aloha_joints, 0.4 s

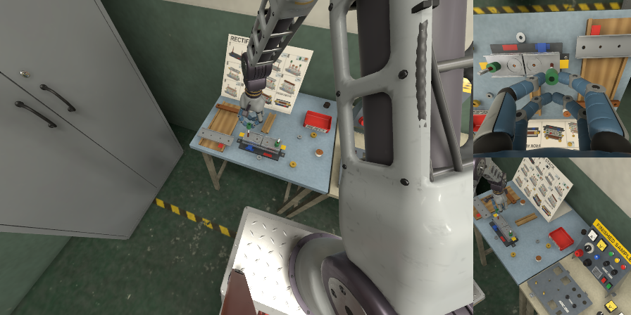R joints -33 44 105 -1 32 -53, 660 302 958, 1 0 -100, 5 100 0, 15, tips 18 -16 146, 18 15 146, -18 6 143, -18 -6 143. Torso joints 548. Camera 187 210 1502, 46 15 -88, 31 -95 0
[-0.579, 0.763, 1.824, -0.016, 0.550, -0.924, 0.12, 0.018, -0.016, 0.146, 0.018, 0.015, 0.146, -0.018, 0.006, 0.143, -0.018, -0.006, 0.143, 0.548]

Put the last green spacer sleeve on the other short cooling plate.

[-0.578, 0.777, 1.824, -0.015, 0.536, -0.926, 0.00, 0.018, -0.005, 0.142, 0.018, 0.000, 0.140, -0.018, 0.001, 0.141, -0.018, -0.001, 0.141, 0.548]
